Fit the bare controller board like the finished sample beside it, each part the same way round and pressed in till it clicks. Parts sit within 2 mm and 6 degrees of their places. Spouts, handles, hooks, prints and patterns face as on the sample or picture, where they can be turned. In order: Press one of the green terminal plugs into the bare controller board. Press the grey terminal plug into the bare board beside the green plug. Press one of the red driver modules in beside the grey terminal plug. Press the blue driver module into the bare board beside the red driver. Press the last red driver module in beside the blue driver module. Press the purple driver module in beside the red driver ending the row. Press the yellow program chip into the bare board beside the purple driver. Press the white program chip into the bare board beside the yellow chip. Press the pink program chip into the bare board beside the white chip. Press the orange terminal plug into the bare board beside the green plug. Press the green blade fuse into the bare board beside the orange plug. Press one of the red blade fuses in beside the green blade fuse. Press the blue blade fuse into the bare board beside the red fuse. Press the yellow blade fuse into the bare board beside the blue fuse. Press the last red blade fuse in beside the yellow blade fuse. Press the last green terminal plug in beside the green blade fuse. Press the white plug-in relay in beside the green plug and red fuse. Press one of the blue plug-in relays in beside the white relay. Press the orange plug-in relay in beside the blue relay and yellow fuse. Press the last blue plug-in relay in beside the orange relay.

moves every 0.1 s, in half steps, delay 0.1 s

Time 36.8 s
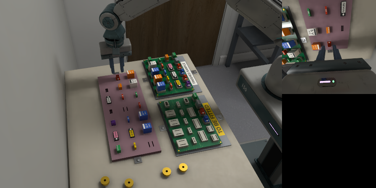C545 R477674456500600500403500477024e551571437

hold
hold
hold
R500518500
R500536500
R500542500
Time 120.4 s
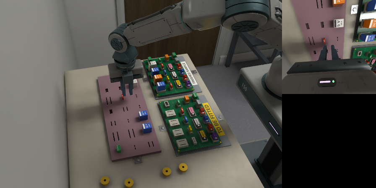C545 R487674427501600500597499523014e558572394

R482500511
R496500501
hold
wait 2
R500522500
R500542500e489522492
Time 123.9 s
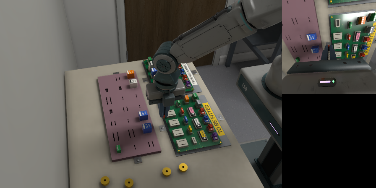C545 R522672399500600500597500523004e584557381

R590502429e576478477
R586500430
R567500443
R546500461
R523500481
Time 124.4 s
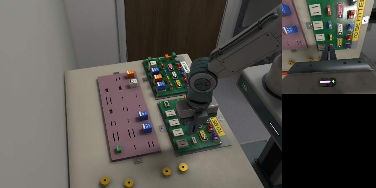C545 R542672383499600500597500523004e603551377

hold
hold
hold
hold
hold
R500516500
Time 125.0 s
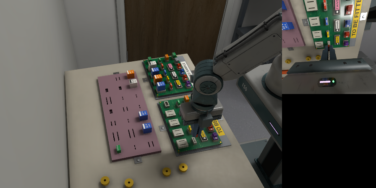C545 R544672381500600500597500523004e605550377

R500532500
R500532500
R500524500
R500528500
R500536500
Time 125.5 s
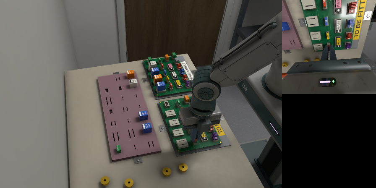C545 R544678381500600500597500523004e602553375

R500526500
R500514500
R500506500
R500500500
R500498500
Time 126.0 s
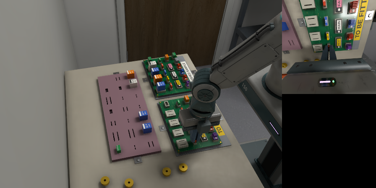C545 R544679381500600500597500523004e601553374

hold
hold
R500498500500500500517
hold
hold
hold
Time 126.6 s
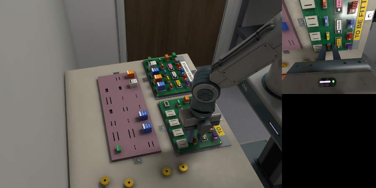C545 R544679381500600500597500523021e601553375

R500492500
R500480500
R486474498
R462478494
R430488491
R403494487e447542474
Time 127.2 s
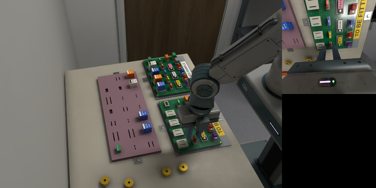C545 R541674381500600500597500523021e601552375

R387498487
R379500486
R379502486
R379500486
R379500484
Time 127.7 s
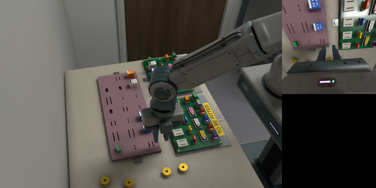C545 R513674377500600500597500523021e585565370

R381500484
R395500488e432568508
R421500490
R453500493
R478500497500500502500
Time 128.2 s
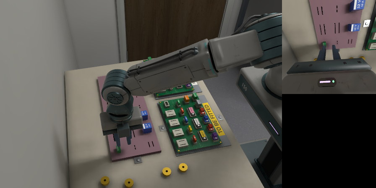C545 R487674373501600500597500523021e567581372

hold
hold
R500498500
hold
hold
hold
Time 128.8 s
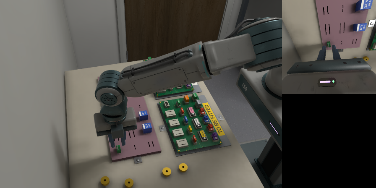C545 R484674373500600500597500523021e566583372

R500522500
R500542500
R500546500
R500530500
hold
R500504502
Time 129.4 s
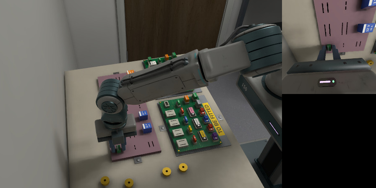C545 R484681373500600500597500523021e564586372

hold
hold
R500500500
R500500500500500500479
R500502500
hold
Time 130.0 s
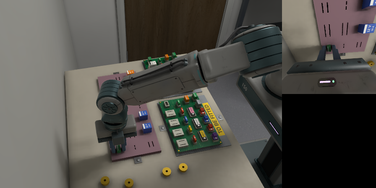C545 R484682373500600500597500523011e564587372

hold
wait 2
R500482500
R502464502
R510450512
R523454524
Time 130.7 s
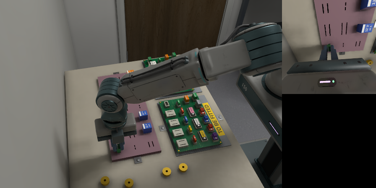C545 R484679373500600500597500523010e565585372

R541466547
R557480565
R567492579e534444515
R570498584e532450517
R570500584
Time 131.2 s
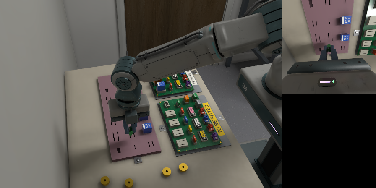C545 R494671385499600500597501523010e572572375

R571500582
R571498582
R570500584
R570500584
R567500579
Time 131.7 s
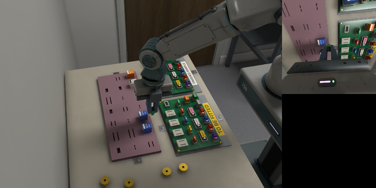C545 R512671406500600500597501523010e579559383

R555500563
R538502544
R519502523
hold
hold
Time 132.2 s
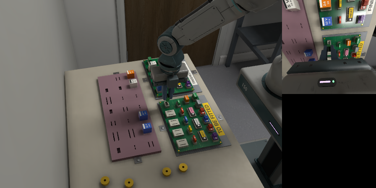C545 R524672420500600500597500523010e581553391

hold
hold
R500516500
R500530500
R500532500
R498522500
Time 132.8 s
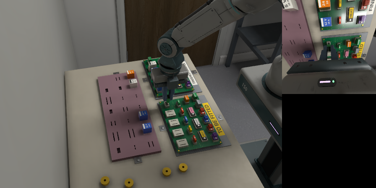C545 R524675420500600500597500523010e579554391

R500528500e483516495
R500538500e477522494
R500532500e483516495
R500514500e494506497
R500506500e500502498
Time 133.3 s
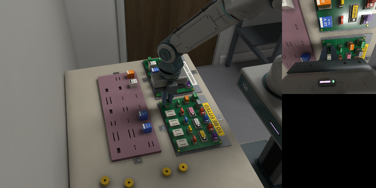C545 R524679420500600500597500523010e576557390

R500500500e502500498
R500498500e502500498
Re500500498
hold
hold
R500498500500500500527
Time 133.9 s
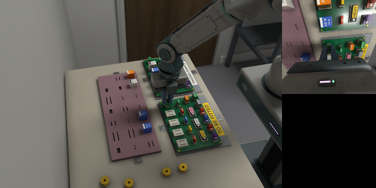C545 R524679420500600500597500523010e577556390

hold
hold
hold
R500492500
R500476500
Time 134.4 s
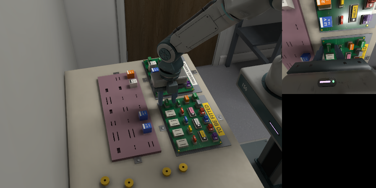C545 R524678420500600500597500523037e577556390

R491470507
R477480521
R456492540
R437498553
R428500562
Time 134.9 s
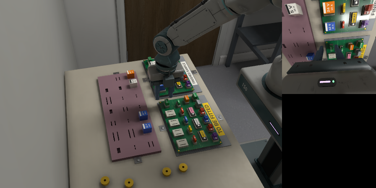C545 R520674424500600500597500523037e576556392

R423500565
R423500567
R423500565e442546534
R433500557
R449500543
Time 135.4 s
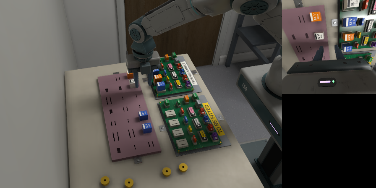C545 R501674440500600500597500523037e561565400

R470500526
R488500512
hold
hold
hold
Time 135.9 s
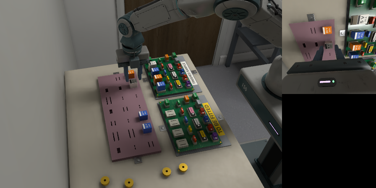C545 R493674446500600500597500523037e556570404

hold
R500516500
R500532500
R500536502
R498526502
R500514500
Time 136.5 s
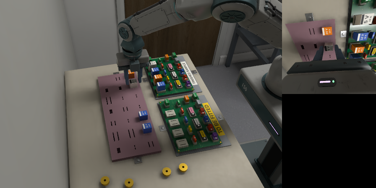C545 R493678446500600500597500523037e554572404

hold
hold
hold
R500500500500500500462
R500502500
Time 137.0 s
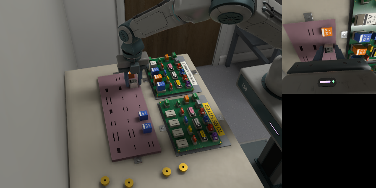C545 R493680446500600500597500523035e554573404

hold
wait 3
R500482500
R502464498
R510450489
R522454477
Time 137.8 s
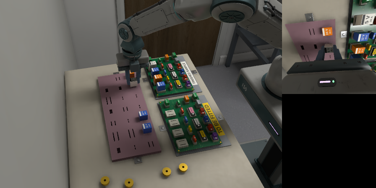C545 R493677446500600500597500523026e555571404

R539466455
R556480438e551462455
R568492425
R571498422
R571500422
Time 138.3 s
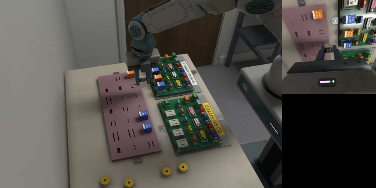C545 R504670434499600500597500523027e566562396

R571500422
R571500422
R568500425
R554502439
R537504457
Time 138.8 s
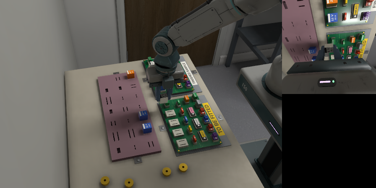C545 R522670415499600500597501523026e583553388

R517504478
R507500493
hold
hold
hold
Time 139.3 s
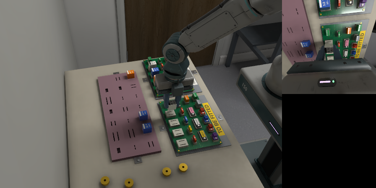C545 R527670409500600500597500523026e587552386

R500516500
R500532500
R500532500e481520489
R498522500
R500528500
R500536500
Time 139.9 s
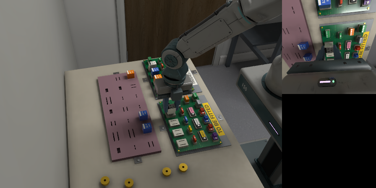C545 R527676409500600500597500523026e584555385

R500528500
R500516500
R500506500
R500500500
R500498500
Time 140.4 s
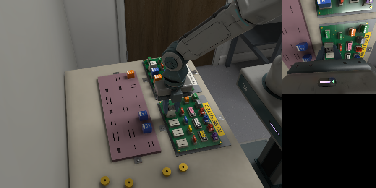C545 R527677409500600500597500523026e583555385

hold
hold
R500498500500500500511
hold
hold
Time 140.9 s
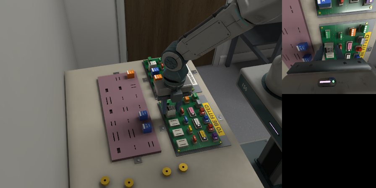C545 R527677409500600500597501523037e583555385

hold
R502490500
R502470500
R493464493
R476474482
R456492467
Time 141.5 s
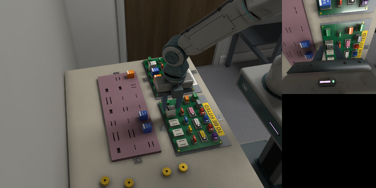C545 R526672408499600499597501523037e586553386

R442498453
R434500443
R430502443
R439508450
R455514465500500500500e475538476
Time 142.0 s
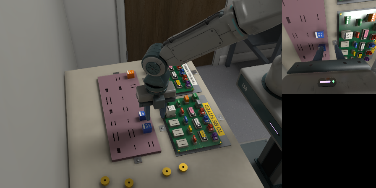C545 R511672396500600500597500523037e581560380

R475514480
R489510492
hold
hold
hold
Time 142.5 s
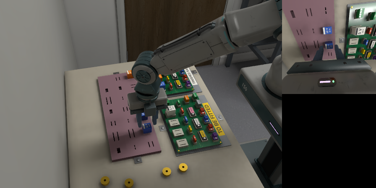C545 R506674392500600500597500523037e577566376

hold
R500516500
R500530500
R500536500
R500526500
hold
